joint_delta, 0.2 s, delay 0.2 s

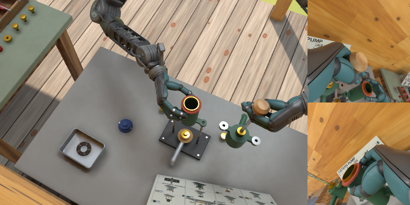R joints 36 26 -49 109 22 -29 108, 564 78 304, 13 98 -15, 99 -13 1, 51, tips 14 16 125, 20 81 125, 3 81 125, -14 80 122. L joints 52 58 -29 93 114 -63 46, 579 231 434, -18 -93 -32, -97 13 19, 0, tips 15 -55 118, 22 -46 123, 5 -35 117, -10 -44 56. Torso joints 332. Base. Camera 984 139 1174, -41 -17 -90, -34 94 -3

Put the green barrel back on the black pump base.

R494498500496496508498485t507549480i500470493m501483496r501492499 L504499499497498497499500t514472479i494523485m500506496r500500500 B500500500
